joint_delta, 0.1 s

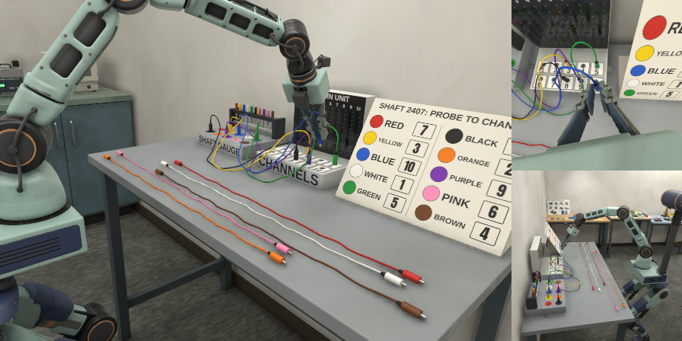R joints 22 32 -6 78 33 47 -62, 689 -209 169, 55 11 -83, 29 -96 6, 13. Torso joints 223. Base. Camera -111 -848 402, 63 70 -33, 75 -66 3

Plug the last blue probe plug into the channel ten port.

R502538514519592425470487 B500500500
